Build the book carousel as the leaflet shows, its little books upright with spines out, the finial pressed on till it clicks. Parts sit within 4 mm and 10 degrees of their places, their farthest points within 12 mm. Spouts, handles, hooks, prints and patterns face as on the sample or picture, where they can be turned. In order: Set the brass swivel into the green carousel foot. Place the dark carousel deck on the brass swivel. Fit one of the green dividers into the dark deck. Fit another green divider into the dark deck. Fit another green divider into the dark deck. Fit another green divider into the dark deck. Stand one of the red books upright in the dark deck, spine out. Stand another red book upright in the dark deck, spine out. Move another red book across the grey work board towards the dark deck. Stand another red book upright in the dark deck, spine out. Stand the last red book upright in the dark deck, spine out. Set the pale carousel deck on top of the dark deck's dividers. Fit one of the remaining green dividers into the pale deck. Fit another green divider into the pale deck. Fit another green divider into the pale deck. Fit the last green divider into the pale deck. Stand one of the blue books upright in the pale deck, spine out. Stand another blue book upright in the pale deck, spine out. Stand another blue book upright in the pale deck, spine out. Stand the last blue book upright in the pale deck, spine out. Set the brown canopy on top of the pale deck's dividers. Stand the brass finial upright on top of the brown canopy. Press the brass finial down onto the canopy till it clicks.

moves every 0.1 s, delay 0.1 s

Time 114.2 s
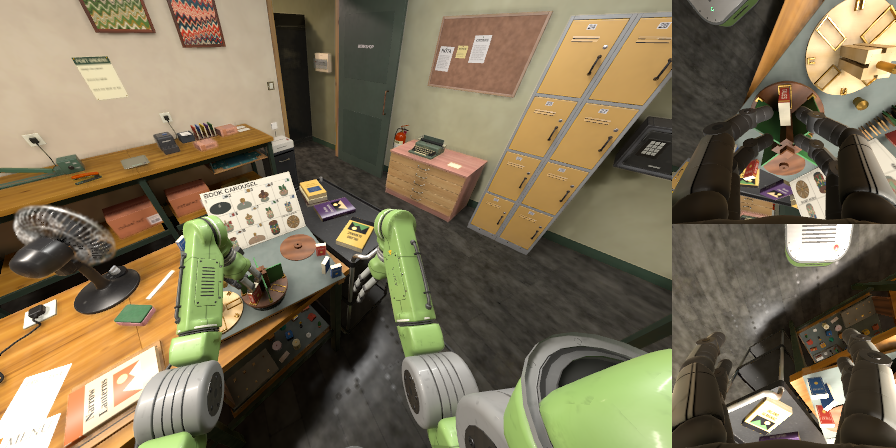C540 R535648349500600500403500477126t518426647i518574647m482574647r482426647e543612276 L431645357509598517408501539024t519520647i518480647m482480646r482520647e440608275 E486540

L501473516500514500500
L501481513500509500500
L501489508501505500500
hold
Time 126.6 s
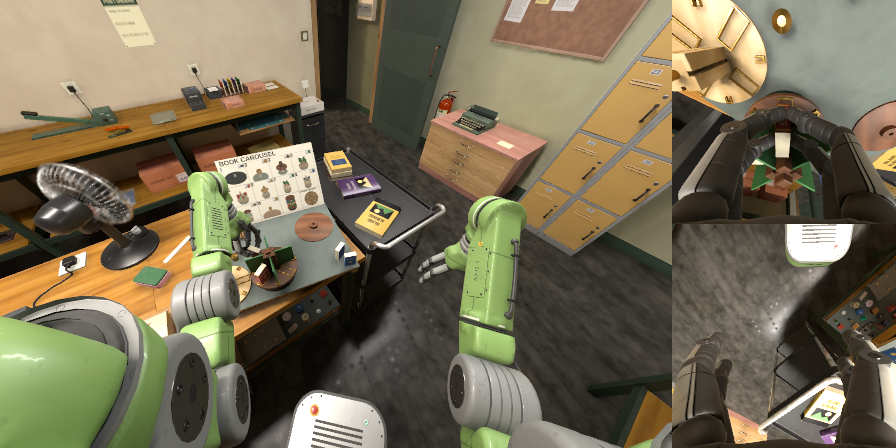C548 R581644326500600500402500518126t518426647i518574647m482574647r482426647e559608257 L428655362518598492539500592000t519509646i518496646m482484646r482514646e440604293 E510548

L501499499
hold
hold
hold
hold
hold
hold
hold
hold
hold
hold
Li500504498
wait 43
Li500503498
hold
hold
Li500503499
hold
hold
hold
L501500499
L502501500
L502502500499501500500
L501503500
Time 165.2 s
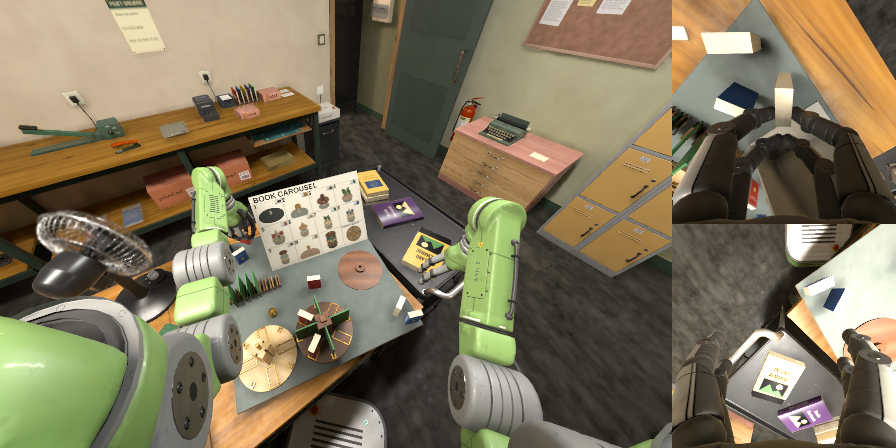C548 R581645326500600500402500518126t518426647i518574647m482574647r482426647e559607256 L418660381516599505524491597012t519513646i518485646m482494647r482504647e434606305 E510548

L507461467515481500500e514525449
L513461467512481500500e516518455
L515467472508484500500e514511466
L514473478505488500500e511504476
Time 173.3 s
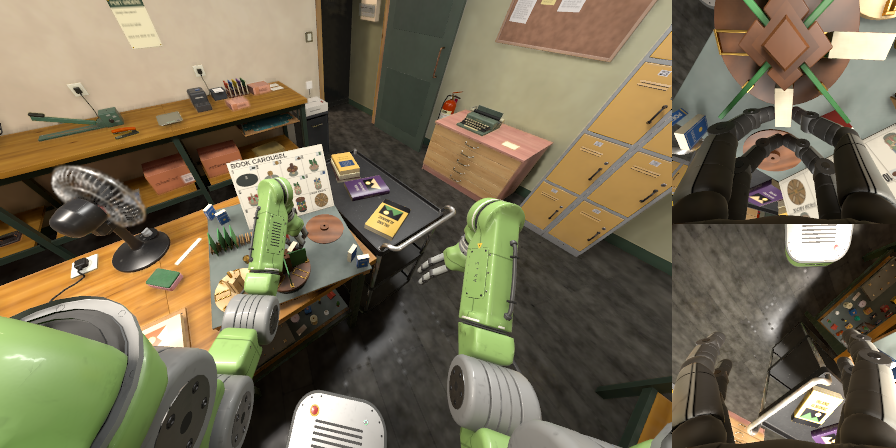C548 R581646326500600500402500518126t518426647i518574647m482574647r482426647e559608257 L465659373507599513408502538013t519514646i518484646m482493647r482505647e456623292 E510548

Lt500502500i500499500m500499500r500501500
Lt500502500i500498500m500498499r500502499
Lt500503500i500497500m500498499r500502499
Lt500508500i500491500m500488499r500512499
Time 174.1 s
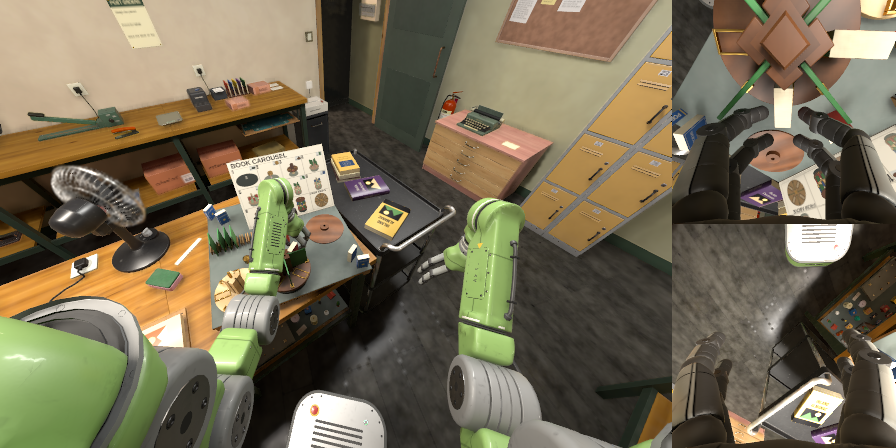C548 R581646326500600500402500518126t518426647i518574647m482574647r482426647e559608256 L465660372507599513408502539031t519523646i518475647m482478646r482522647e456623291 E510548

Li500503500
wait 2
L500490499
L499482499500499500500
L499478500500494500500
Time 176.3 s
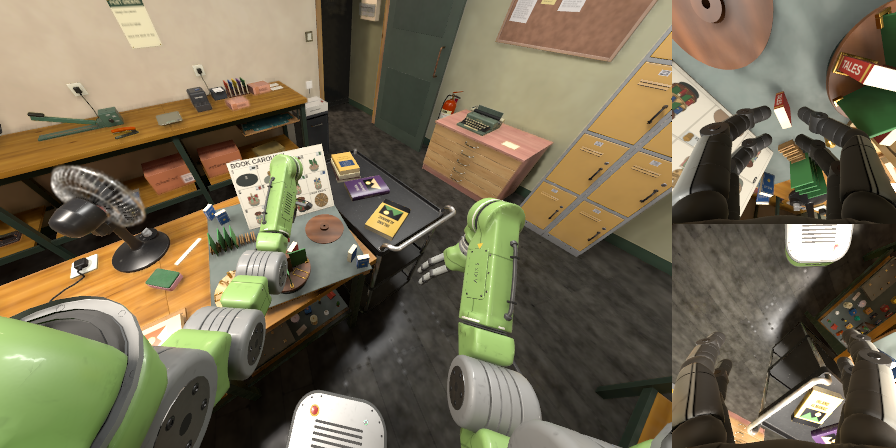C548 R581646326500600500402500518126t518426647i518574647m482574647r482426647e559608256 L453659393481598501491500400029t519522646i518478646m482478646r482522647e459612317 E510548

L497511502500481500500
L500509499501489500500
L500507498501495500500
L500504498
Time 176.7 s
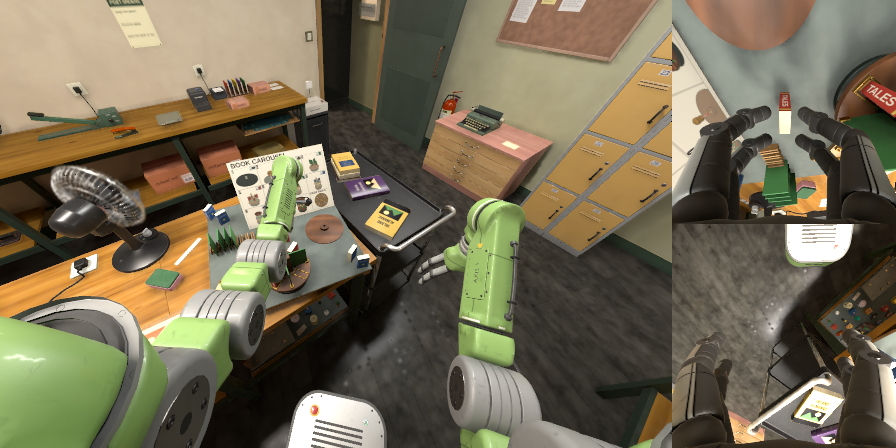C548 R581646326500600500402500518126t518426647i518574647m482574647r482426647e559608256 L452664394481598496516499401029t519522646i518478646m482478646r482522647e459611319 E510548

hold
hold
L500503498
L500507498
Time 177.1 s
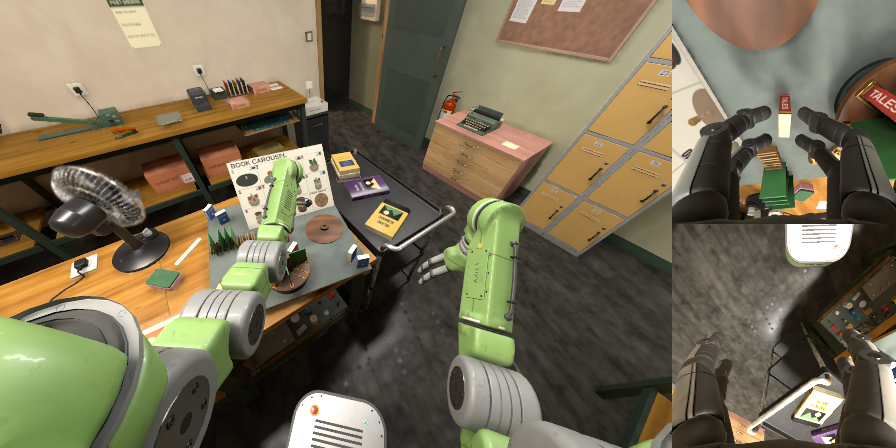C548 R581646326500600500402500518126t518426647i518574647m482574647r482426647e559608256 L452665394481598497516500401029t519522646i518478646m482478646r482522647e459611319 E510548

L500512498
L500515498
L500515498
L500512498
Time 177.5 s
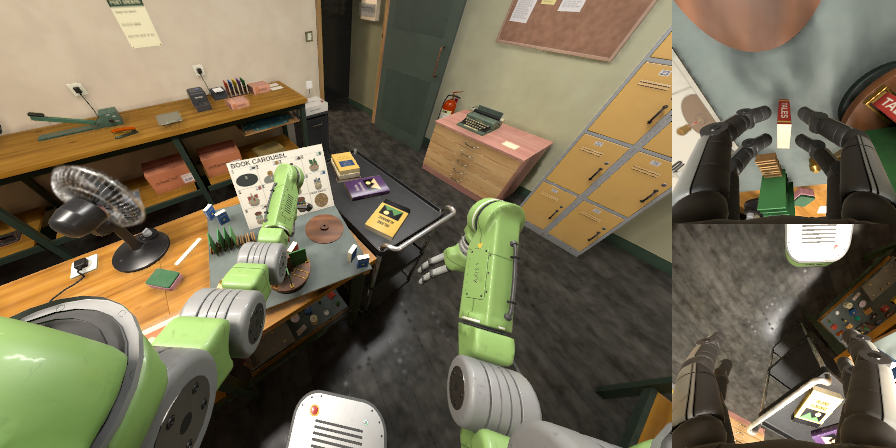C548 R581646326500600500402500518126t518426647i518574647m482574647r482426647e559608256 L452672394481598496516499401029t519522646i518478646m482478646r482522647e459612319 E510548

L500506499
hold
hold
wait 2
L500499498
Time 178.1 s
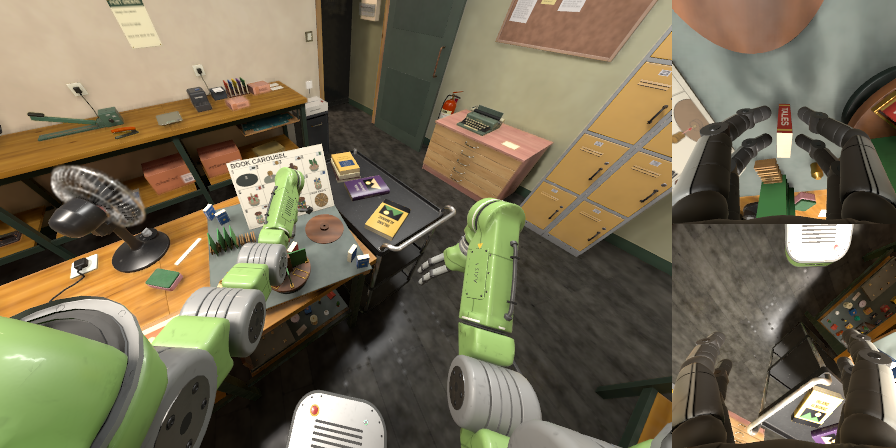C548 R581646326500600500402500518126t518426647i518574647m482574647r482426647e559608256 L452673394481598497516500401029t519522646i518478646m482478646r482522647e459613319 E510548

L499499497
hold
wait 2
Lt500496500i500504500m500505500r500495500
hold
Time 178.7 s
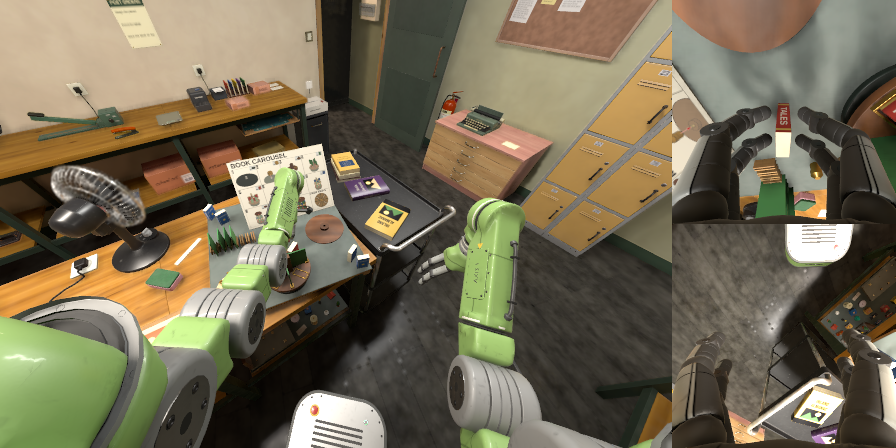C548 R581646326500600500402500518126t518426647i518574647m482574647r482426647e559608256 L452673394481598497516500401029t519522646i518478646m482478646r482522647e458613318 E510548

Li500504500r500495500
Lt500496500i500505500m500505500r500495500
Lm500505500r500495500
Lt500496500i500505500r500495500
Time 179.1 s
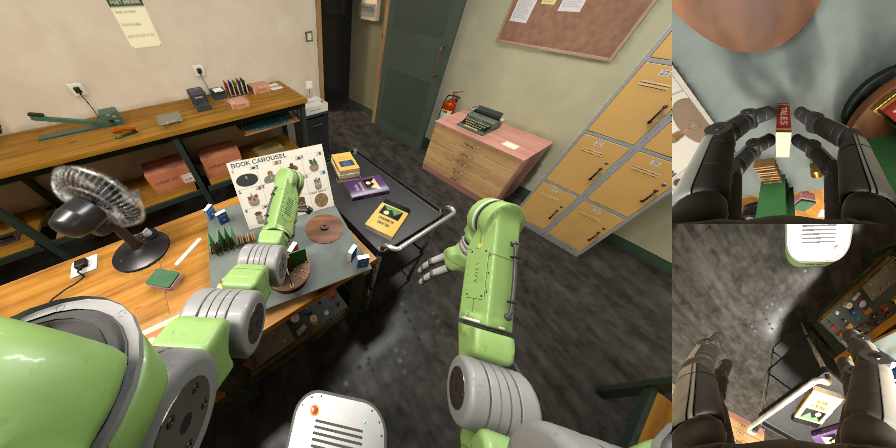C548 R581646326500600500402500518126t518426647i518574647m482574647r482426647e559608256 L452673394481598497516500401018t519517646i518483646m482484647r482516647e458613318 E510548

Lt500496501i500505500m500499500r500499500
Li500505500
Lt500496500i500505500m500500499r500500499
Lt500494499i500505500
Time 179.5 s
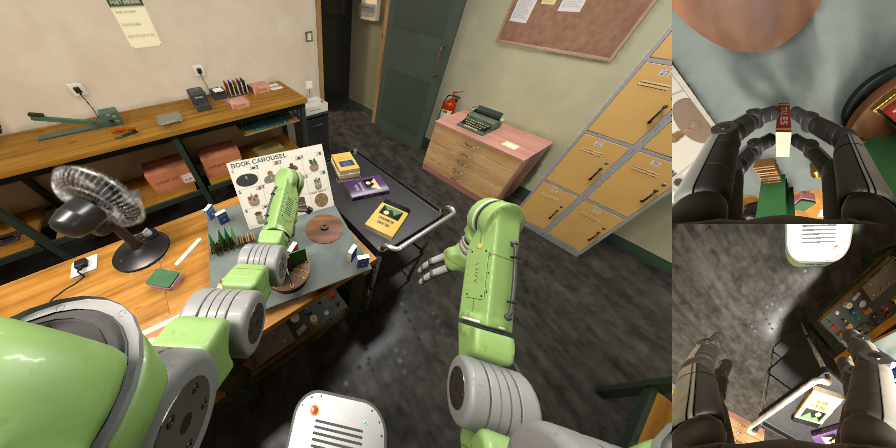C548 R581646326500600500402500518126t518426647i518574647m482574647r482426647e559608256 L452673394481598497516500401008t519513647i518489646m482483647r482515647e458613318 E510548

Lt500494500i500505500m500501500
Li500505500
Lt500496500i500504500
Lt500498498i500505497m500506498r500494498
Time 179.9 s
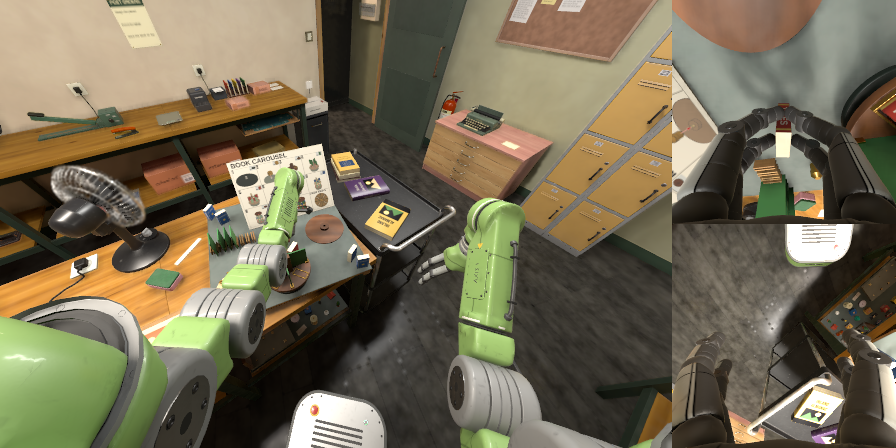C548 R581646326500600500402500518126t518426647i518574647m482574647r482426647e559608256 L452673394481598497516500401000t519507647i518493647m482483647r482516647e459613318 E510548

Lt500493496i500511494m500512495r500487495
Lt500498498i500504497m500505498r500495498
L500496499
L501492499r500496499
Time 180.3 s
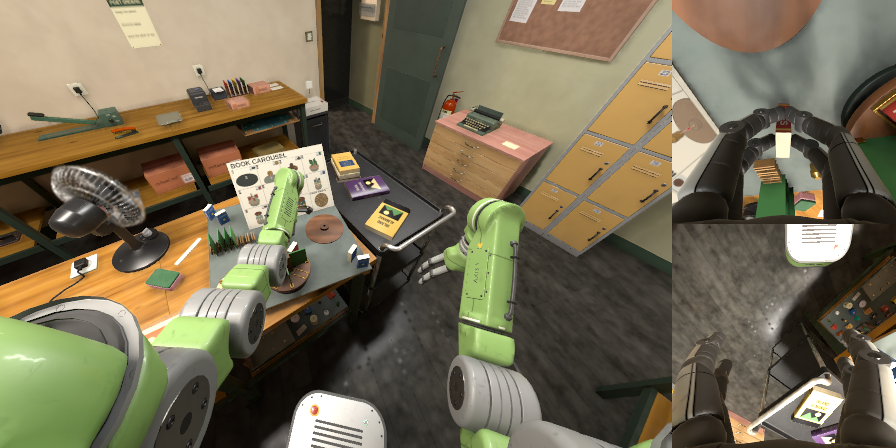C548 R581646326500600500402500518126t518426647i518574647m482574647r482426647e559608256 L452673394481598497516500401000t519507646i518494646m482485646r482514646e458613318 E510548

L504488500t500498499
L510487502
L519484507502502500500
L528481512506505500500
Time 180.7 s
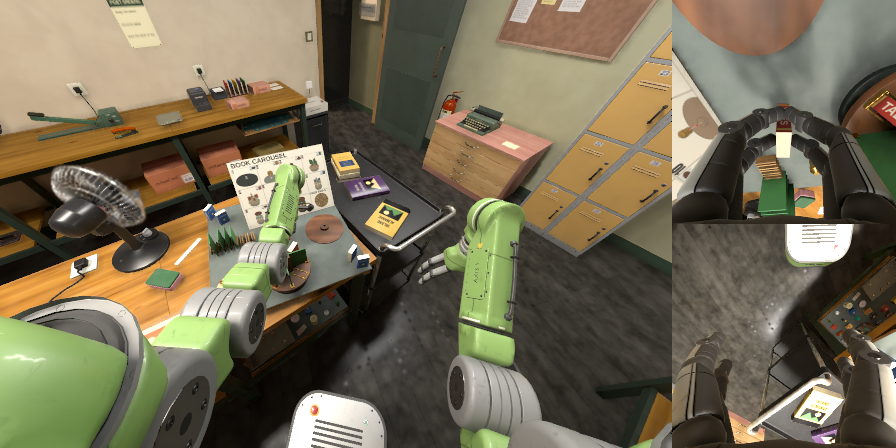C548 R581646326500600500402500518126t518426647i518574647m482574647r482426647e559608256 L455669395481598497516500401000t519507646i518494646m482485646r482515646e461611320 E510548

L535478514510508500500
L539477515514512499500
L538480513515513499500
L534484511513510499500
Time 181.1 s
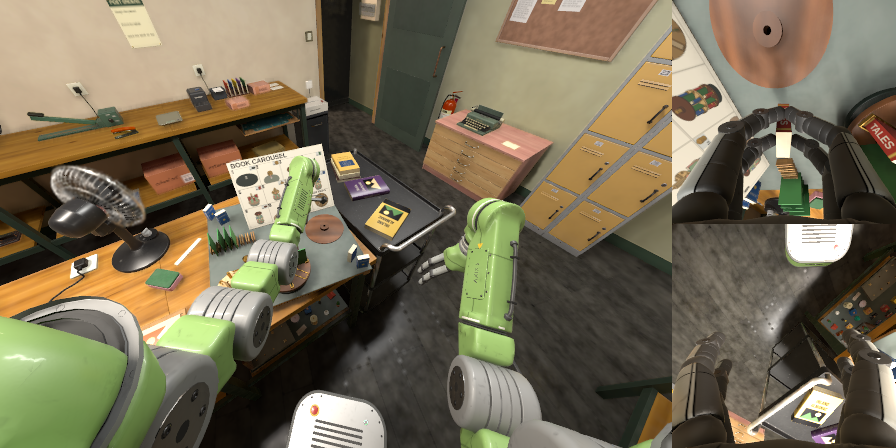C548 R581646326500600500402500518126t518426647i518574647m482574647r482426647e559608256 L470660402483597515502516401000t519507646i518494646m482485646r482515646e467613316 E510548

L527488509508506499500
L519491507503503499500
L511495504
L504497501
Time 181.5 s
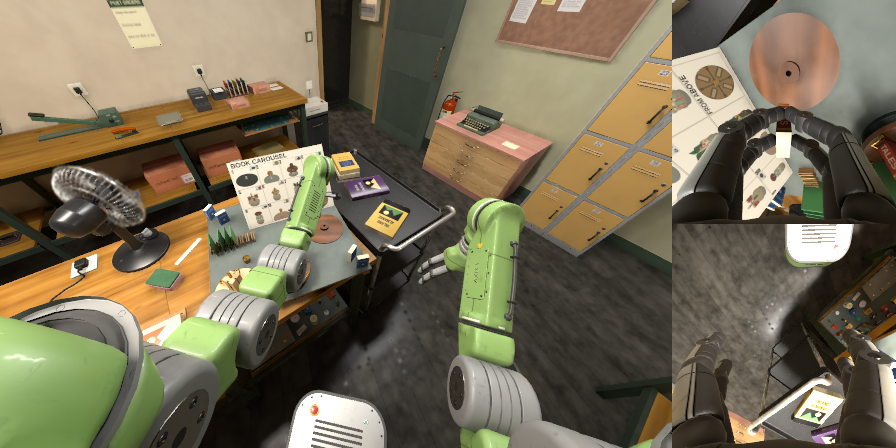C548 R581646326500600500402500518126t518426647i518574647m482574647r482426647e559608256 L480656406485595526495525403000t519507646i518494646m482485646r482515646e471612317 E510548

hold
L499498498
hold
hold
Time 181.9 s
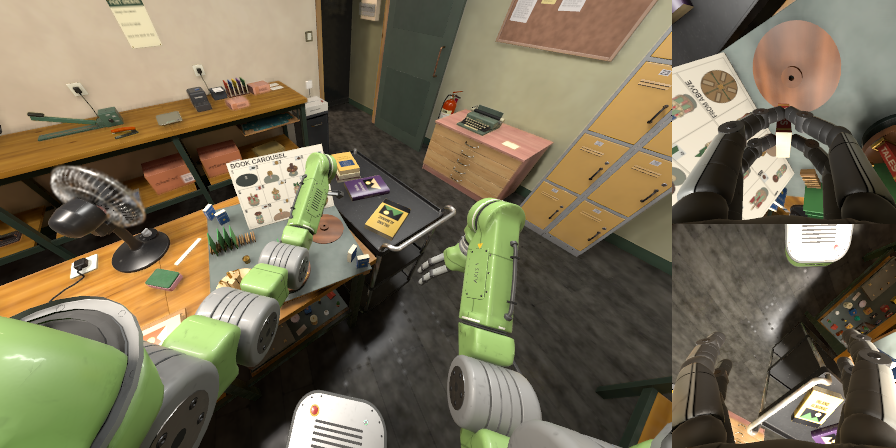C548 R581646326500600500402500518126t518426647i518574647m482574647r482426647e559608256 L481655407485596526495525403000t519507646i518494646m482485646r482515646e471611317 E510548

hold
hold
hold
B498500499
B496501497
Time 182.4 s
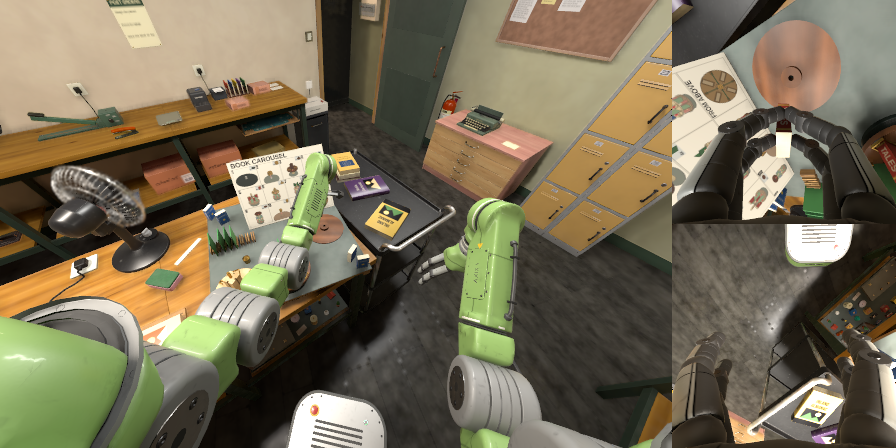C548 R581646326500600500402500518126t518426647i518574647m482574647r482426647e559608256 L481655407485596526495525403000t519507646i518494646m482485646r482515646e471611317 E510548

B494501496
B493502496
B492502496
B491502495
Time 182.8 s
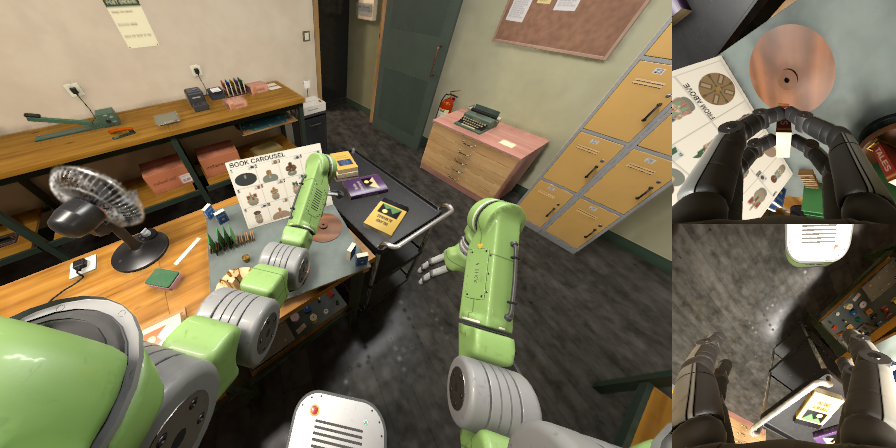C548 R581646326500600500402500518126t518426647i518574647m482574647r482426647e558608256 L481655407485596526495525403000t519507646i518494646m482485646r482515646e471612317 E510548

B490502494
B490502494
B490502494
B490502494
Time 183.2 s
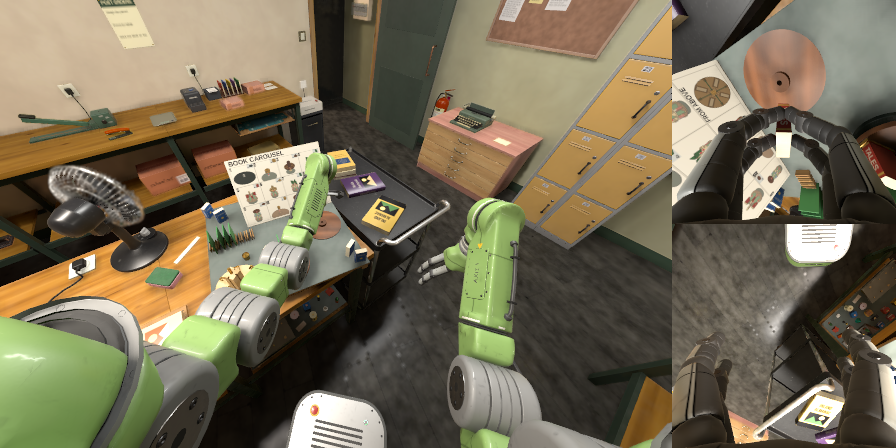C548 R581646326500600500402500518126t518426647i518574647m482574647r482426647e559608256 L481655407485596526495525403000t519507646i518494646m482485646r482515646e471611317 E510548

B490502494
B491502494
B492502495
B492501496
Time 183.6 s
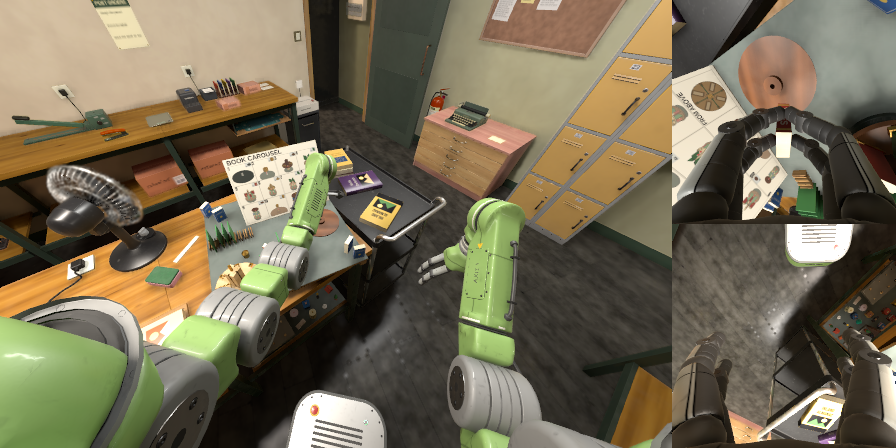C548 R581646326500600500402500518126t518426647i518574647m482574647r482426647e559608256 L481655407485596526495525403000t519507646i518494646m482485646r482515646e471611317 E510548

B494501496
B495501497
B497501498
hold
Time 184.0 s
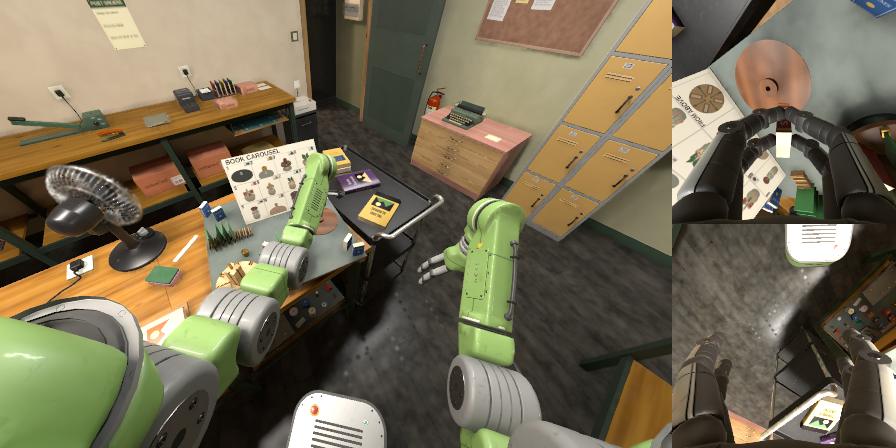C548 R581646326500600500402500518126t518426647i518574647m482574647r482426647e559608256 L481655407485596526495525403000t519507646i518494646m482485646r482515646e471611317 E510548

B496501497
B485503491
B471506483
B458509475
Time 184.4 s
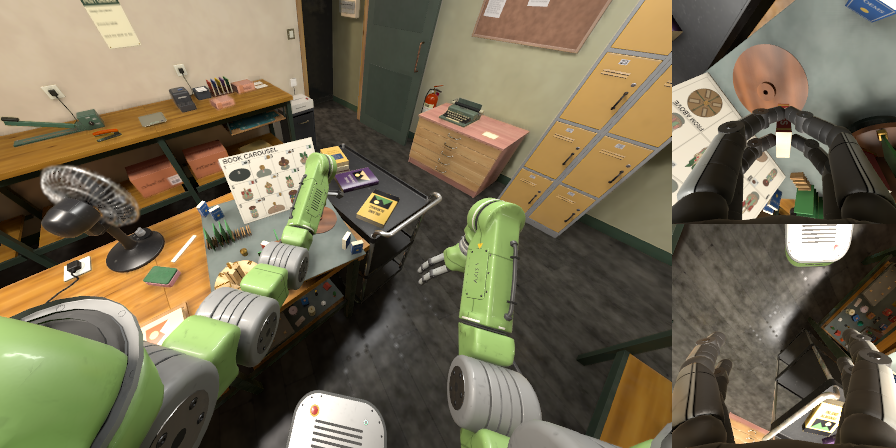C549 R580646324499600499402500518126t518426647i518574647m482574647r482426647e557608252 L481656405485596525495524403000t519507646i518494646m482485646r482515646e470611313 E510548

B448512469
B441514465
L498497496501500500500 B439515464
B443514465
